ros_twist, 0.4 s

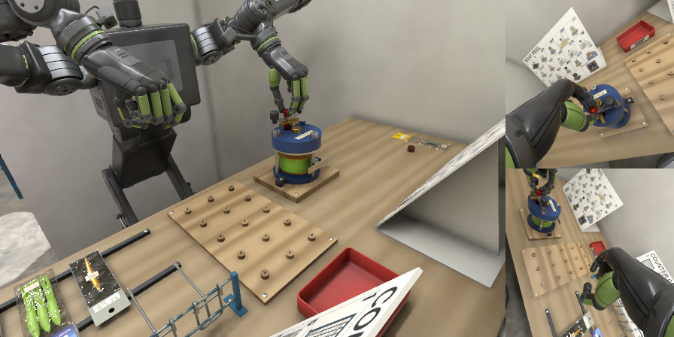R 464 -171 233, -1 0 -100, 77 64 0, 13, tips 18 27 106, 18 67 108, 6 43 74, -10 40 66, -22 39 60. L 457 158 184, 0 1 -100, -99 -16 0, 12, tips 16 -34 124, 24 -61 125, 6 -60 125, -10 -40 63, -21 -39 57. Base. Camera 920 -343 408, -67 55 -49, 66 75 -7

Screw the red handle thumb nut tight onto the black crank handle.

right_twist: {linear: {x: 0.001, y: 0.002, z: 0.000}, angular: {x: 0.00, y: 0.00, z: 0.00}}
right_gripper: {position: 0.014}
right_thumb: {thumb_x: 0.000, thumb_y: 0.000, thumb_z: 0.000}
right_index: {index_x: 0.000, index_y: 0.000, index_z: 0.000}
right_middle: {middle_x: 0.000, middle_y: 0.000, middle_z: 0.000}
right_ring: {ring_x: 0.000, ring_y: 0.000, ring_z: 0.000}
right_little: {little_x: 0.000, little_y: 0.000, little_z: 0.000}
left_twist: {linear: {x: 0.002, y: 0.004, z: -0.001}, angular: {x: 0.01, y: 0.02, z: -1.73}}
left_gripper: {position: 0.000}
left_thumb: {thumb_x: -0.002, thumb_y: -0.010, thumb_z: -0.003}
left_index: {index_x: 0.000, index_y: 0.009, index_z: -0.002}
left_middle: {middle_x: 0.000, middle_y: 0.004, middle_z: 0.000}
left_ring: {ring_x: 0.000, ring_y: 0.000, ring_z: -0.011}
left_little: {little_x: 0.001, little_y: -0.002, little_z: -0.006}
cmd_vel: {linear: {x: 0.000, y: 0.000}, angular: {z: 0.000}}
